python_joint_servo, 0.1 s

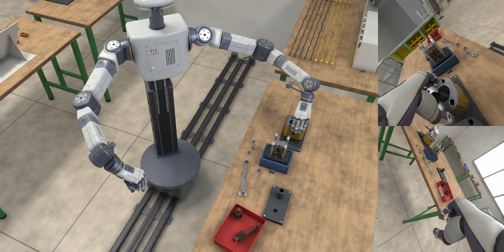R joints 80 34 -70 46 106 -69 -77, 735 -271 217, 24 -4 -97, 24 97 2, 14, tips 15 27 125, 15 68 126, 7 44 74, -10 41 66, -21 39 60. L joints 36 69 -35 56 109 -68 -70, 522 589 94, -1 0 -100, -76 65 0, 76, tips 16 -2 125, 20 -93 126, 3 -93 125, -13 -93 122, -28 -91 109. Torso joints 815. Base. Camera 1518 -256 1372, -66 18 -73, 29 96 -3
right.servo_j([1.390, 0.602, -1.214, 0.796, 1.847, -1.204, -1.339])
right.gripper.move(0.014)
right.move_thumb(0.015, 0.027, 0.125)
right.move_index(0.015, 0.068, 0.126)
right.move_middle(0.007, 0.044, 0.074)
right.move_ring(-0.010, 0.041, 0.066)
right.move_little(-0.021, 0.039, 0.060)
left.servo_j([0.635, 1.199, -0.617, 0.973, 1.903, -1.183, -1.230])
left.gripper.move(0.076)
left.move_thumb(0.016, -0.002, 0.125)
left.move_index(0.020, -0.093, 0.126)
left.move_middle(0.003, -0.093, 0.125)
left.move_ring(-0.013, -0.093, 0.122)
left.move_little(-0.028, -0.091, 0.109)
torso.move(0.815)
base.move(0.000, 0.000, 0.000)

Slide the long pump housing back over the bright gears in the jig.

right.servo_j([1.387, 0.608, -1.212, 0.801, 1.848, -1.202, -1.341])
right.gripper.move(0.013)
right.move_middle(0.007, 0.044, 0.073)
right.move_ring(-0.010, 0.041, 0.065)
left.servo_j([0.729, 1.251, -0.651, 1.075, 1.881, -1.222, -1.111])
left.gripper.move(0.061)
left.move_thumb(0.018, -0.053, 0.116)
left.move_index(0.020, -0.063, 0.124)
left.move_middle(0.004, -0.076, 0.124)
left.move_ring(-0.013, -0.086, 0.122)
left.move_little(-0.027, -0.087, 0.110)
torso.move(0.816)
